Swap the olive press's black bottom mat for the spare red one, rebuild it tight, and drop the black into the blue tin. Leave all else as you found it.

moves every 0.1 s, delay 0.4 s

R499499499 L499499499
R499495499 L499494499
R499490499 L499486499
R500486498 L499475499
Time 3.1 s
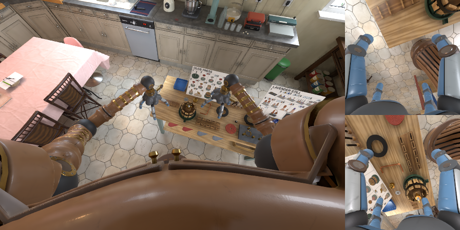C565 R585714369500600500401500489195t500390679i609500679m500609679r391500679e627648274 L460713366500600500599500511195t500610679i610500679m500390679r390500679e385647293

R499485498 L499464498e496490511
R499489498 L499465498e495488512
R499495499 L499474499
L499485499
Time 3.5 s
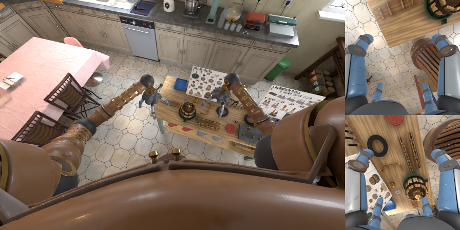C565 R585711369500600500401500489195t500390679i609500679m500609679r391500679e627648274 L460709366500600500599500511195t500610679i610500679m500390679r390500679e385647294

L499494499
hold
L499499498
hold
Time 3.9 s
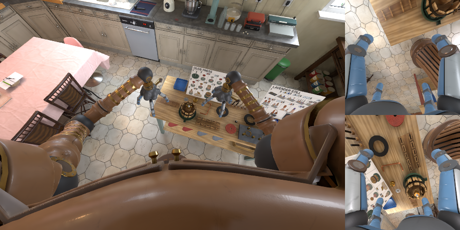C565 R585707369500600500401500489195t500390679i609500679m500609679r391500679e628647275 L460696366500600500599500511195t500610679i610500679m500390679r390500679e383643297

hold
hold
R498498498 L498499498
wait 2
R499499498
B502500497
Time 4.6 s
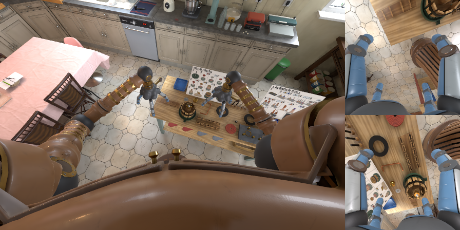C565 R585707369500600500401500489195t500390679i609500679m500609679r391500679e628647275 L460695366500600500599500511195t500610679i610500679m500390679r390500679e383643298

B508500490
B517499480
B525498470
B532497462
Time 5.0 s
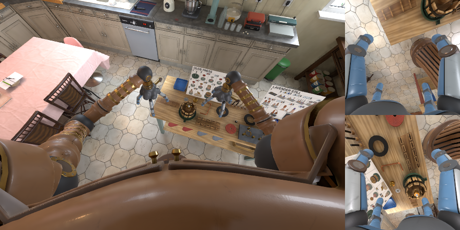C565 R585707369500600500401500489195t500390679i609500679m500609679r391500679e628647275 L460695365500600500599500511195t500610679i610500679m500390679r390500679e383643297

L501501501 B537497455
B541496450
B543496448
B544496447
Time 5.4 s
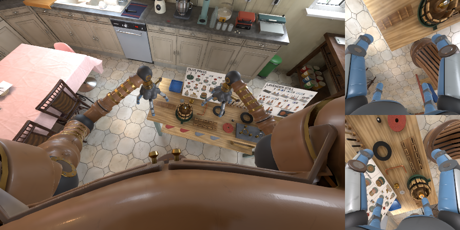C565 R585707370500600500401500489195t500390679i609500679m500609679r391500679e628647277 L460695367500600500599500511195t500610679i610500679m500390679r390500679e383643296

B542496448
B539496452
B535497458
B529498464
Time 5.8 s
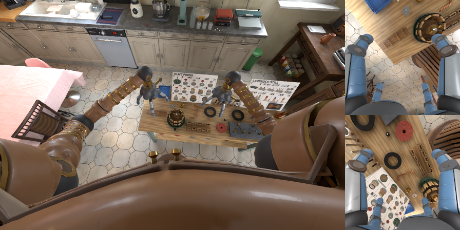C565 R585707369500600500401500489195t500390679i609500679m500609679r391500679e628647275 L460695365500600500599500511195t500610679i610500679m500390679r390500679e382643292

B522498472
B515499482
B506500492
hold
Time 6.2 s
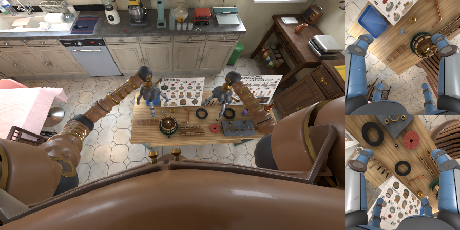C565 R585707368500600500401500489195t500390679i609500679m500609679r391500679e628647273 L460695365500600499599500511195t500610679i610500679m500390679r390500679e382643293

hold
hold
hold
hold
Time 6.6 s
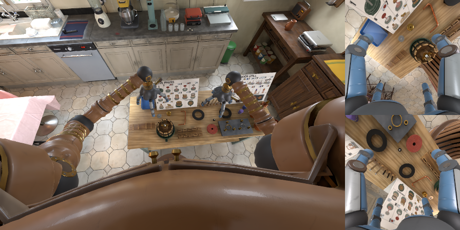C565 R585707368500600500401500489195t500390679i609500679m500609679r391500679e628647272 L460695364500600499599500511195t500610679i610500679m500390679r390500679e382643296

hold
hold
hold
hold
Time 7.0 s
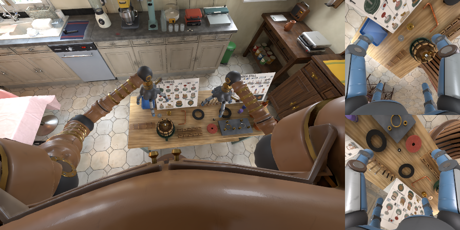C565 R585707369500600500401500489195t500390679i609500679m500609679r391500679e628647275 L460695366500600500599500511195t500610679i610500679m500390679r390500679e383643298

R499502498 L499502498
R499508499e499508504 L499508499e501507502
R499514500e500516504 L499515500e501515503
R499519500e500520504 L499520500e501520502
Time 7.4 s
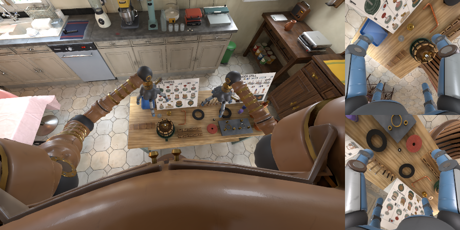C565 R585707369500600500401500489195t500390679i609500679m500609679r391500679e628647274 L460695365500600500599500511195t500610679i610500679m500390679r390500679e383643297

R499523499e499521502 L499523499e501521500
R499524498e498522502 L499524498e501522499
R499521498e499521502 L499522498e501521501
R499520498e499520503 L499521498e501520501
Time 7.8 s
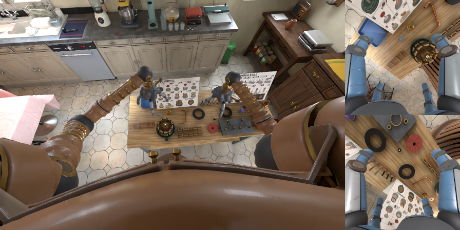C565 R585708369500600500401500489195t500390679i609500679m500609679r391500679e628646275 L460696366500600500599500511195t500610679i610500679m500390679r390500679e383642298

R499519499e499520503 L499519499e501519502
R499518499e499520503 L499518499e501519502
R499518499e500520503 L499519499e501519501
R499519499e500519503 L499520499e501520501
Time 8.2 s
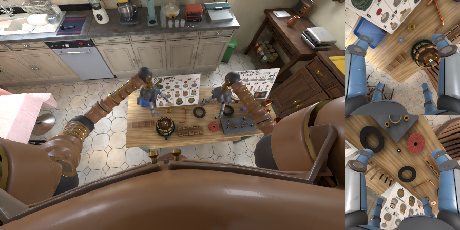C565 R585709369500600500401500489195t500390679i609500679m500609679r391500679e628646274 L460697365500600500599500511195t500610679i610500679m500390679r390500679e383642297

R499519499e500519503 L499519499e500519502
R499519499e499520503 L499519498e500519502
R499518499e499520503 L499519498e501520501
R500519498e499520502 L499519499e501520501
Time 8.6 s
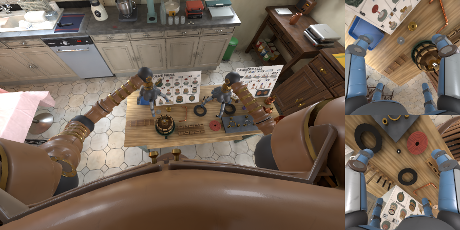C565 R585709369500600500401500489195t500390679i609500679m500609679r391500679e628646274 L460697365500600500599500511195t500610679i610500679m500390679r390500679e383642297

R500518498e500520502 L499519499e501519502
R499515499e500519504 L499516499e500518503
R499509499e501515505 L499510499e500514504
R499504499
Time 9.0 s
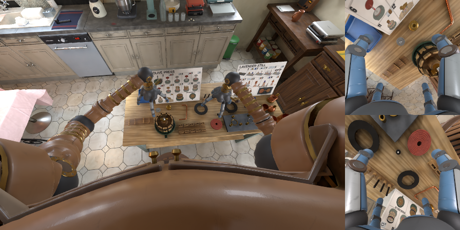C565 R585709369500600500401500489195t500390679i609500679m500609679r391500679e628646275 L460697365500600500599500511195t500610679i610500679m500390679r390500679e383642297

R499500499
hold
hold
hold
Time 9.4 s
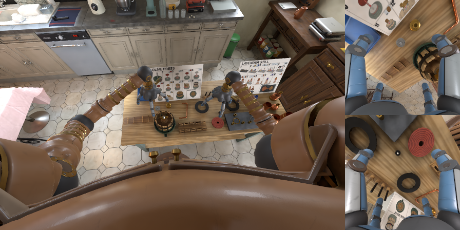C565 R585707369500600500401500489195t500390679i609500679m500609679r391500679e628646275 L460695365500600500599500511195t500610679i610500679m500390679r390500679e383642297

R501501495500497500500t500503500i498500500m500498500r502500500
R502502490500494500500t500508500i492500500m500492500r508500500
R503502485500491500500t500512500i488500500m500488500r512500500
R504504481500488500500t500510500i489500500m500489500r511500500
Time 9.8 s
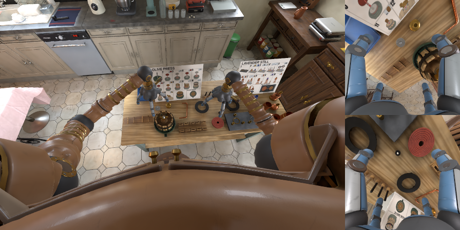C565 R585707369500600500401500489195t500390679i609500679m500609679r391500679e628647275 L460695366500600500599500511195t500610679i610500679m500390679r390500679e383643298

R506505479500487500500t500508500i489500500m500489500r511500500
R505505479500487500500t500505500i489500500m500489500r511500500
R505506480500487500500t500505500i489500500m500489500r511500500
R505506480500487500500t500506500i489500500m500489500r511500500
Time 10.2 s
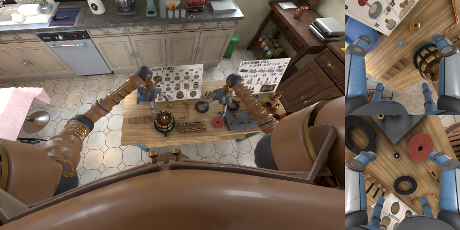C565 R586709364500600500402500478179t500401679i599500679m500599679r401500679e630646271 L460695365500600500599500511195t500610679i610500679m500390679r390500679e383643298

R505506481500487500500t500507500i489500500m500489500r511500500e517484491
R505507481500487500500t500508500i489500500m500489500r511500500e522476495
R505508480499487500500t500509500i489500500m500489500r511500500e518479494
R505508480499487500500t500509500i496500500m500496500r504500500e513485492
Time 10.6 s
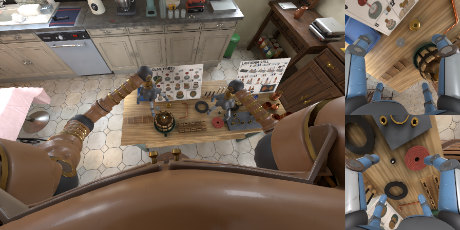C565 R589712356500600500409500458157t500409679i586500679m500586679r414500679e635643264 L460695366500600500599500511195t500610679i610500679m500390679r390500679e383643298

R504510482500487501500t500509500i495500500m500495500r505500500e515481496
R503511483500487501500t500509500i496500500m500496500r504500500e517476501
R504513486500487500500t500497500i499500500m500498500r502500500e512482502
R503515489500488500500t500506499i485500498m500485498r515500498
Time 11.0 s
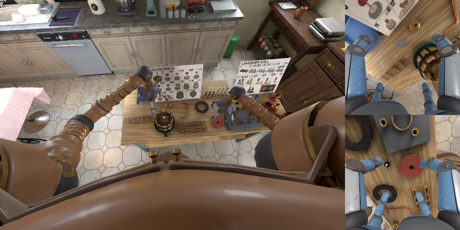C565 R591715348501600500419500441134t500419679i573500679m500573679r427500679e643635259 L460695366500600500599500511195t500610679i610500679m500390679r390500679e383643298

R501514493500492500500t500502500i499500500m500499500r501500500
R500511496500496500500t500504500i501500500
Rt500502500
R499501499m500503500r497500500
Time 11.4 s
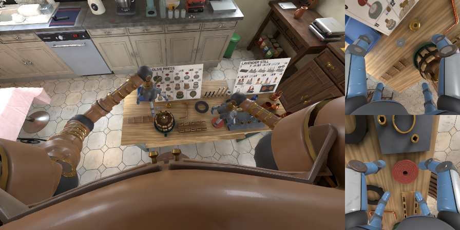C565 R593721341500600500433500426125t500425679i570500679m500570679r430500679e650626258 L460695366500600500599500511195t500610679i610500679m500390679r390500679e383643298

hold
hold
R499504498
R498510497
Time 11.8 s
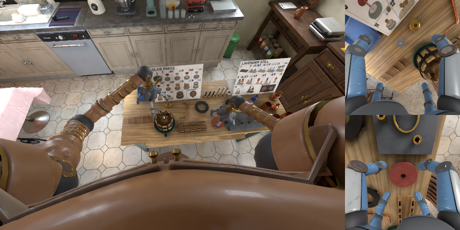C565 R593725340500600500438500422118t500430679i568500679m500568679r432500679e650625258 L460695366500600500599500511195t500610679i610500679m500390679r390500679e383643298

R498516497
R498519497
R499516498
R499510499
R499505499
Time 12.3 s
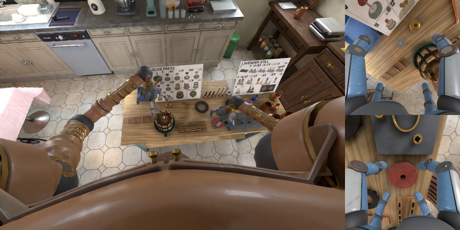C565 R593728340500600500437500422118t500431679i568500679m500569679r431500679e649626257 L460695366500600500599500511195t500610679i610500679m500390679r390500679e383643298

Rt500503500i497500500m500497500r503500500
Rt500508500i491500500m500492500r508500500
Rt500512500i488500500m500488500r512500500
Rt500512500i488500500m500488500
